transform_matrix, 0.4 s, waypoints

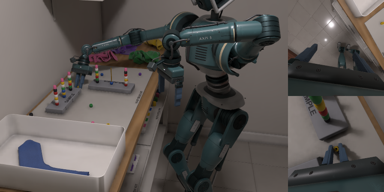R 599 -425 28, 37 34 -86, 67 -74 0, 17. L 428 311 278, 0 0 -100, 0 -100 0, 110. Base. Camera 942 1213 805, -37 -81 -46, -91 41 1
right matrix: 0.637 0.673 0.375 0.599 0.583 -0.739 0.337 -0.425 0.504 0.004 -0.864 0.028; gripper: 0.017
left matrix: 1.000 0.000 0.000 0.428 0.000 -1.000 0.000 0.311 0.000 0.000 -1.000 0.278; gripper: 0.110
base: 0.000 0.000 0.000

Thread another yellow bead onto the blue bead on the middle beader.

right matrix: 0.635 0.676 0.373 0.594 0.586 -0.737 0.338 -0.429 0.504 0.004 -0.864 0.046; gripper: 0.007
